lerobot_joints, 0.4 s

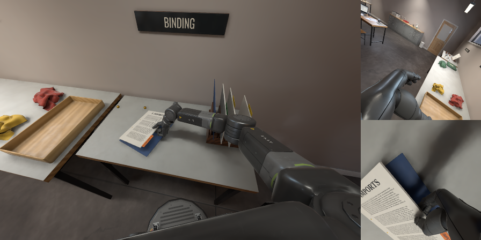R joints 63 13 -83 63 -102 53 -20, 554 65 859, 33 85 -42, -21 -37 -90, 0, tips 16 39 123, 26 53 125, 6 53 125, -10 40 62, -20 38 54. L joints 51 130 0 139 -97 100 -24, 237 467 1392, 84 28 -48, 34 -94 6, 96, tips 15 12 123, 21 -106 124, 4 -106 125, -13 -107 122, -28 -104 102. Torso joints 369. Base. Head -10 48. Camera 69 -12 1459, 66 -12 -75, -17 -98 0
{"right_j1.pos": 62.9, "right_j2.pos": 12.8, "right_j3.pos": -83.0, "right_j4.pos": 63.5, "right_j5.pos": -101.6, "right_j6.pos": 53.1, "right_j7.pos": -20.5, "right_grip.pos": 0, "right_thumb_x.pos": 16.1, "right_thumb_y.pos": 39.3, "right_thumb_z.pos": 123.5, "right_index_x.pos": 26.0, "right_index_y.pos": 53.4, "right_index_z.pos": 125.0, "right_middle_x.pos": 6.4, "right_middle_y.pos": 53.0, "right_middle_z.pos": 125.5, "right_ring_x.pos": -9.6, "right_ring_y.pos": 40.1, "right_ring_z.pos": 62.1, "right_little_x.pos": -20.4, "right_little_y.pos": 38.1, "right_little_z.pos": 54.5, "left_j1.pos": 51.0, "left_j2.pos": 130.1, "left_j3.pos": -0.2, "left_j4.pos": 138.5, "left_j5.pos": -96.7, "left_j6.pos": 99.6, "left_j7.pos": -24.2, "left_grip.pos": 100, "left_thumb_x.pos": 15.0, "left_thumb_y.pos": 12.0, "left_thumb_z.pos": 123.1, "left_index_x.pos": 21.1, "left_index_y.pos": -105.6, "left_index_z.pos": 124.2, "left_middle_x.pos": 3.9, "left_middle_y.pos": -106.2, "left_middle_z.pos": 125.3, "left_ring_x.pos": -12.6, "left_ring_y.pos": -106.9, "left_ring_z.pos": 121.5, "left_little_x.pos": -28.2, "left_little_y.pos": -104.4, "left_little_z.pos": 102.2, "t1.pos": 368.9, "forward.pos": 0.0, "left.pos": 0.0, "turn_left.pos": 0.0, "pan.pos": -10.0, "tilt.pos": 48.0}

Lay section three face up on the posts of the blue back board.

{"right_j1.pos": 66.3, "right_j2.pos": 3.0, "right_j3.pos": -90.4, "right_j4.pos": 52.5, "right_j5.pos": -105.5, "right_j6.pos": 65.3, "right_j7.pos": -16.2, "right_grip.pos": 5, "right_thumb_x.pos": 16.2, "right_thumb_y.pos": 35.6, "right_thumb_z.pos": 123.7, "right_index_x.pos": 24.7, "right_index_y.pos": 56.5, "right_index_z.pos": 124.4, "right_middle_x.pos": 7.2, "right_middle_y.pos": 55.0, "right_middle_z.pos": 124.9, "right_ring_x.pos": -9.8, "right_ring_y.pos": 40.3, "right_ring_z.pos": 62.3, "right_little_x.pos": -19.4, "right_little_y.pos": 38.1, "right_little_z.pos": 54.5, "left_j1.pos": 51.0, "left_j2.pos": 130.1, "left_j3.pos": -0.1, "left_j4.pos": 138.6, "left_j5.pos": -96.7, "left_j6.pos": 99.7, "left_j7.pos": -24.1, "left_grip.pos": 100, "left_thumb_x.pos": 15.0, "left_thumb_y.pos": 11.9, "left_thumb_z.pos": 123.1, "left_index_x.pos": 21.1, "left_index_y.pos": -105.6, "left_index_z.pos": 124.2, "left_middle_x.pos": 3.9, "left_middle_y.pos": -106.2, "left_middle_z.pos": 125.3, "left_ring_x.pos": -12.6, "left_ring_y.pos": -106.9, "left_ring_z.pos": 121.5, "left_little_x.pos": -28.2, "left_little_y.pos": -104.4, "left_little_z.pos": 102.2, "t1.pos": 369.0, "forward.pos": 0.0, "left.pos": -0.2, "turn_left.pos": 0.0, "pan.pos": -10.0, "tilt.pos": 48.0}
